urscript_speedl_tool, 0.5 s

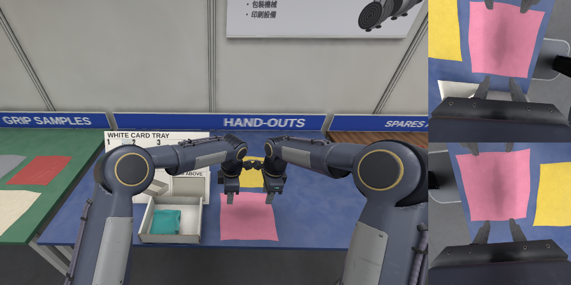R 194 596 464, 0 100 0, 0 0 100, 43. L 56 596 463, 0 100 0, 1 0 -100, 42. Base. Camera 1512, 0 61 80, 100 0 0

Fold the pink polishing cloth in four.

speedl(in_tool([-0.003, -0.003, 0.068, 0.00, 0.00, 0.00]), a=5) # right
rq_move(156) # right
speedl(in_tool([0.002, 0.001, 0.070, 0.00, 0.00, 0.02]), a=5) # left
rq_move(158) # left
set_base([0.000, 0.000, 0.000])
